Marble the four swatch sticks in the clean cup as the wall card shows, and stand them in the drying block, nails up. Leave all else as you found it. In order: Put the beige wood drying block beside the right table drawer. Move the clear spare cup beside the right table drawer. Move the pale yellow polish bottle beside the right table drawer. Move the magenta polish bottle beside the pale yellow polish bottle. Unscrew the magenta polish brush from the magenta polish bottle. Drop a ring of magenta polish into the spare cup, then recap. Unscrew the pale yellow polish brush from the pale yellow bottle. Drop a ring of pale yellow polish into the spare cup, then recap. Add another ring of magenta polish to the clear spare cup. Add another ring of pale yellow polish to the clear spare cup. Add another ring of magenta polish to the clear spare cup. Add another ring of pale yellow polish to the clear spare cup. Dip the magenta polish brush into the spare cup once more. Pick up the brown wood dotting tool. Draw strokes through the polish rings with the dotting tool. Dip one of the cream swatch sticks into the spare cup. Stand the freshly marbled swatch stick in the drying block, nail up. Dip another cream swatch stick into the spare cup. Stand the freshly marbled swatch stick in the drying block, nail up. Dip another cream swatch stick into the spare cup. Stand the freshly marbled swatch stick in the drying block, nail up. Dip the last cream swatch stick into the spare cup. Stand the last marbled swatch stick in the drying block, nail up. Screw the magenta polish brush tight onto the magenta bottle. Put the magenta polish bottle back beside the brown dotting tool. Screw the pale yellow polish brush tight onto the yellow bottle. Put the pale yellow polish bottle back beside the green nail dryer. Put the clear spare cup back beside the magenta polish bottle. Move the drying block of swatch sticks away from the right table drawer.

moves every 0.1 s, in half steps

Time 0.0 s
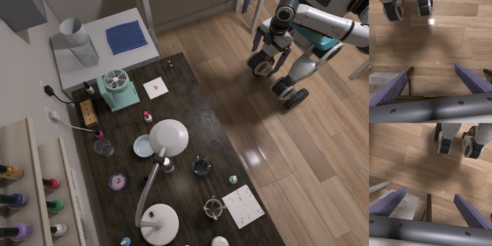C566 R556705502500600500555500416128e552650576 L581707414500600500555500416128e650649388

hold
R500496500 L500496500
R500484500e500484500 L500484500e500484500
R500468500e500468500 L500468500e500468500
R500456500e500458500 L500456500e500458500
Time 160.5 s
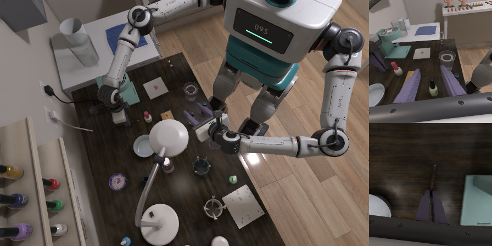C566 R424747358500600500474500596006e454656423 L500714360452549573584500555054e607673308

R500498500
R500486500
R500468500
R502444500
R504424501499500496500
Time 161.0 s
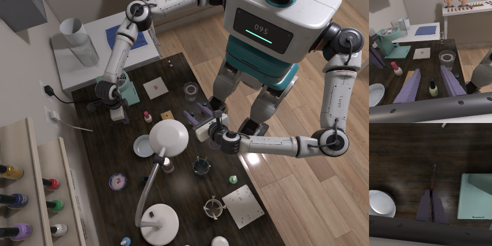C566 R424738358500600500474500596006e452652425 L500714360453549573584500555054e607673308

R511408505500502486500
R521400509503504475500
R536392515504506465500
R553390521505508459500
R577408534506508457500e496470519
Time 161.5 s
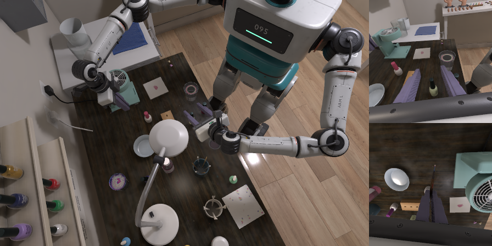C566 R434710362528596501480505598006e452643427 L500714360453549573584500555054e607673308

R601434545506506457500e488482548
R614462554505504461500
R619484559506504465500
R623496561506504467500
R623498559506504467500
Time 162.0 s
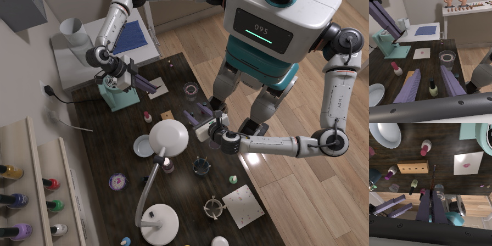C566 R465702377557582504485506599006e448642445 L500714360453549573584500554054e607673308

R623498559506504467500
R621496559506504467500
R621496559506504467500
R620496557506506467500
R612492552509506459500e506518548
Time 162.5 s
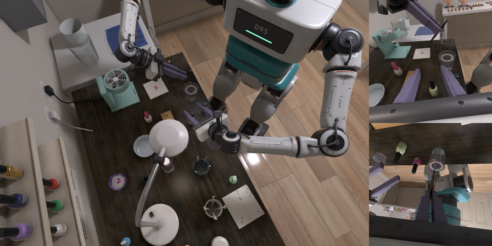C566 R497701393579562504491504599006e448648463 L500714360453549573584500554054e607673308

R599492546510506450500
R571510533510504454500
R543528521508504465500
R519532508504502481500
R506526503501500494500
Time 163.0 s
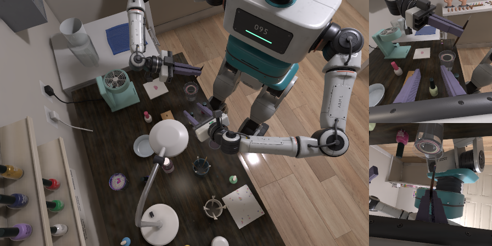C566 R510705399594534505495500600006e449655466 L500714360453549573584500555054e607673308

R502516500
hold
hold
hold
R500510500
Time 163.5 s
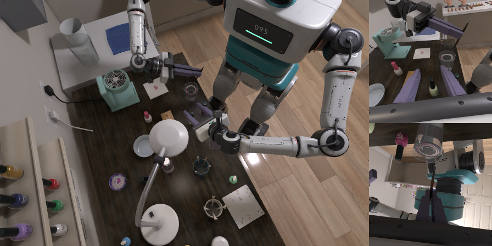C566 R510706399594534505494500600006e449656466 L500714360452549573584500555054e607673308

R500520500
R500524500
R498520500
R500520500
R500518498
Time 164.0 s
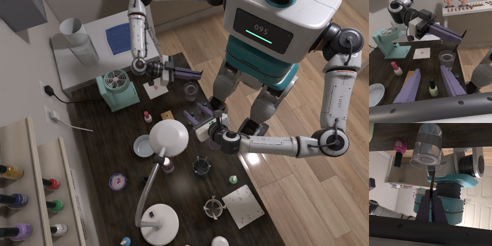C566 R510711399594534505494500600006e449658464 L500714360453549573584500555054e607673308

R501512492
R500506482
R501500474
R502498467
R502500466
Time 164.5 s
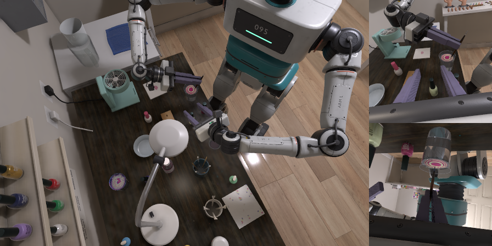C566 R510713393594534505494500600006e448659459 L500714360453549573584500555054e607673308

R502500467
R501500476
R500498486
R501492494
R500486498
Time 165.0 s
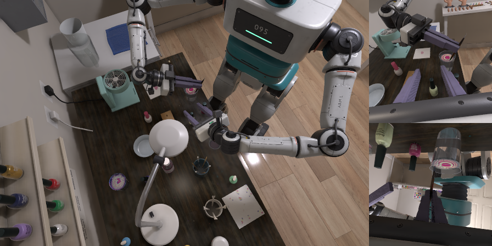C566 R511712388594534505494500600006e448660454 L500714360453549573584500555054e607673308

R493488495
R487496492
R489508493
R496516499
R499512510
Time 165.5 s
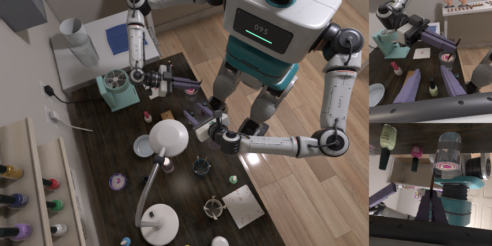C566 R509713387594534505494500600006e448660453 L500714360453549573584500555054e607673308

R501504522
R498500533
R497500541e500488534
R497500543e501484536
R499500538
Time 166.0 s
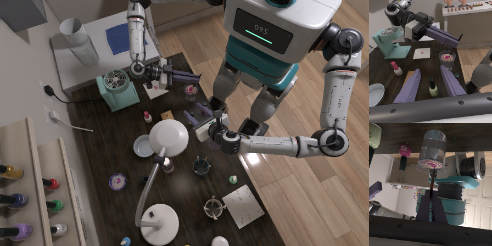C566 R508713397594534505495500600006e448658461 L500714360453549573584500555054e607673308

R500500528
R498498518
R499492508
R498486502
R492488501
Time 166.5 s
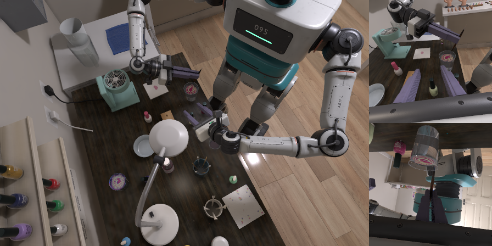C566 R508711400594534505494500600006e449657465 L500714360452549573584500555054e607673308

R486496500
R490508499
R498516498
R501512490
R501504478
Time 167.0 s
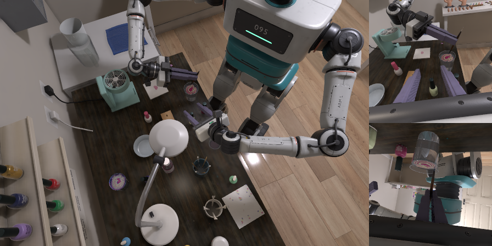C566 R506713399594534505494500600006e449658464 L500714360453549573584500555054e607673308

R502500466
R501500458
R502500455
R503500459
R502500469
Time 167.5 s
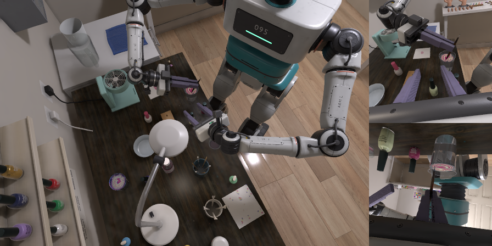C566 R507713388594534506494500600006e448659454 L500714360453549573584500555054e607673308

R502498482
R501492492
R498486498
R492488501
R486496502
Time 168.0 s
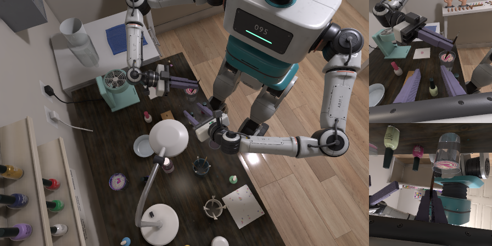C566 R506711387594534505495500600006e448659453 L500714360452549573584500555054e607673308

R490508501
R496516502
R499512510
R499504520
R498500534
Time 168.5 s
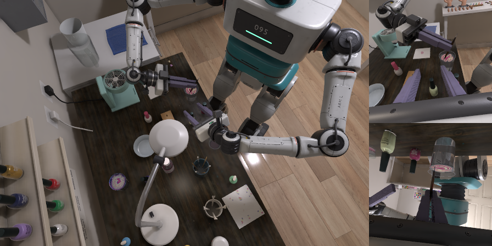C566 R505713389594534505494500600006e448659454 L500714360453549573584500555054e607673308

R497500543
R497500543
R499500538
R500500528
R498500516
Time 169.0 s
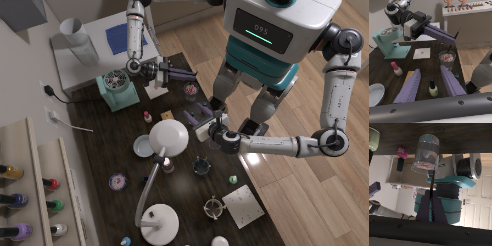C566 R504713400594534505495500600006e449658463 L500714360453549573584500555054e607673308

R499492508
R498486502
R493488495
R487496492
R489508493
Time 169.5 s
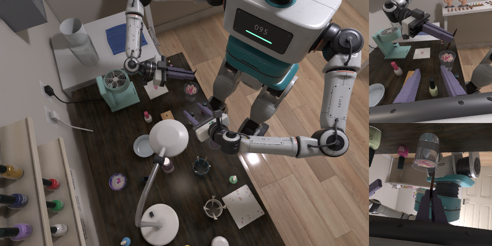C566 R502711399594534505494500600006e449657464 L500714360453549573584500555054e607673308

R498514496
R501512492
R502504482
R500500472
R502500466
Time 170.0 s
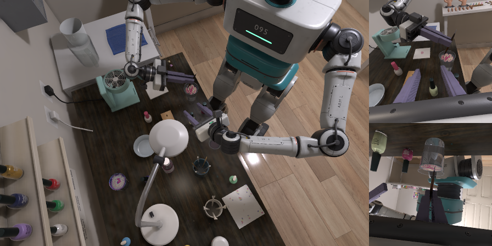C566 R502713395594534505494500600006e448659460 L500714360453549573584500555054e607673308

R503500463
R502500466
R501500476e499496476
R500498486
R499492494
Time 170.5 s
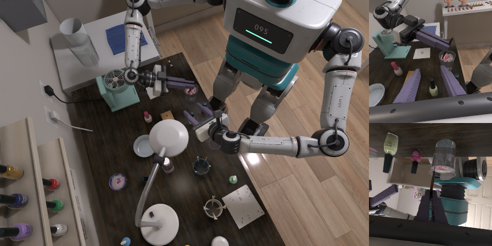C566 R503713388594534505494500600006e448659452 L500714360452549573584500555054e607673308

R500486498
R500488500
hold
hold
hold
